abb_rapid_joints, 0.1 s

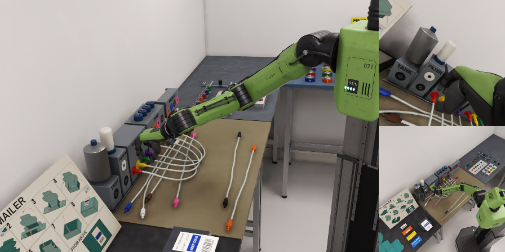R joints 2 51 93 -79 73, 452 -589 998, 5 -27 -96, 36 -89 27, 27, tips 15 26 124, 24 67 125, 6 68 125, -10 41 66. Torso joints 828. Base. Camera 1185 465 1720, -60 -67 -43, -72 69 -6
MoveAbsJ [1.7,51.2,92.7,-78.8,73.2], vmax, fine, tool0;
g_MoveTo 26.7;
Set_thumb [15.3,25.9,124.4];
Set_index [24.2,67.3,125.4];
Set_middle [6.2,67.9,125.1];
Set_ring [-9.9,40.5,66.3];
Set_torso [828.5];
Set_base [0.0,0.0,0.0];

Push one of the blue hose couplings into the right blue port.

MoveAbsJ [11.9,43.2,78.9,-70.1,64.0], vmax, fine, tool0;
Set_thumb [15.4,25.7,124.5];
Set_index [24.3,67.6,125.7];
Set_middle [6.6,68.3,125.3];
Set_ring [-9.9,40.6,66.4];
Set_base [0.3,0.0,0.0];
